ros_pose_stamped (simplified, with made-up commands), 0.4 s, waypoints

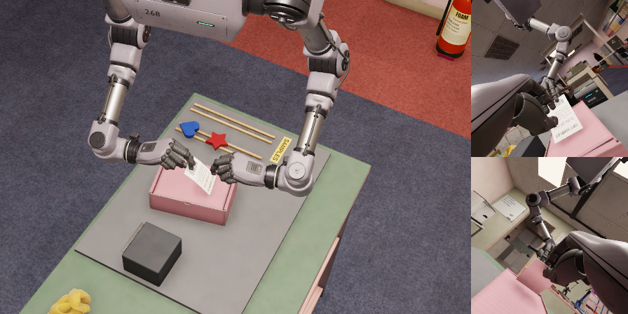R 114 29 156, 2 85 -53, -9 53 85, 0, tips 15 43 123, 21 54 125, 5 54 125, -12 43 56, -28 40 51. L 114 116 156, 0 -72 -70, 0 70 -72, 12, tips 15 -33 124, 22 -61 125, 5 -61 125, -11 -40 66, -27 -37 60. Base. Camera 1208 355 1595, -62 -11 -77, -25 97 6
right_pose: {position: {x: 0.1138, y: 0.0291, z: 0.1565}, orientation: {x: -0.033, y: 0.873, z: 0.485, w: 0.031}}
right_gripper: {position: 0.0000}
right_thumb: {thumb_x: 0.0149, thumb_y: 0.0431, thumb_z: 0.1234}
right_index: {index_x: 0.0210, index_y: 0.0541, index_z: 0.1250}
right_middle: {middle_x: 0.0050, middle_y: 0.0537, middle_z: 0.1249}
right_ring: {ring_x: -0.0118, ring_y: 0.0433, ring_z: 0.0558}
right_little: {little_x: -0.0278, little_y: 0.0403, little_z: 0.0507}
left_pose: {position: {x: 0.1144, y: 0.1162, z: 0.1564}, orientation: {x: -0.003, y: 0.921, z: -0.390, w: 0.001}}
left_gripper: {position: 0.0124}
left_thumb: {thumb_x: 0.0150, thumb_y: -0.0331, thumb_z: 0.1240}
left_index: {index_x: 0.0217, index_y: -0.0605, index_z: 0.1251}
left_middle: {middle_x: 0.0050, middle_y: -0.0605, middle_z: 0.1255}
left_ring: {ring_x: -0.0113, ring_y: -0.0401, ring_z: 0.0658}
left_little: {little_x: -0.0270, little_y: -0.0373, little_z: 0.0596}
base: {forward: 0.0000, left: 0.0000, turn_left: 0.000}

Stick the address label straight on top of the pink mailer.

right_pose: {position: {x: 0.1139, y: 0.0103, z: 0.1204}, orientation: {x: -0.034, y: 0.874, z: 0.484, w: 0.029}}
right_thumb: {thumb_x: 0.0162, thumb_y: 0.0539, thumb_z: 0.1194}
right_index: {index_x: 0.0201, index_y: 0.0465, index_z: 0.1221}
right_middle: {middle_x: 0.0050, middle_y: 0.0484, middle_z: 0.1224}
right_ring: {ring_x: -0.0117, ring_y: 0.0434, ring_z: 0.0558}
right_little: {little_x: -0.0274, little_y: 0.0395, little_z: 0.0515}
left_pose: {position: {x: 0.1143, y: 0.1027, z: 0.1501}, orientation: {x: -0.003, y: 0.921, z: -0.390, w: 0.001}}
left_gripper: {position: 0.0126}
left_thumb: {thumb_x: 0.0150, thumb_y: -0.0329, thumb_z: 0.1240}
left_index: {index_x: 0.0219, index_y: -0.0606, index_z: 0.1251}
left_middle: {middle_x: 0.0050, middle_y: -0.0608, middle_z: 0.1247}
left_ring: {ring_x: -0.0115, ring_y: -0.0400, ring_z: 0.0659}
left_little: {little_x: -0.0272, little_y: -0.0372, little_z: 0.0597}
base: {forward: 0.0003, left: -0.0001, turn_left: 0.000}
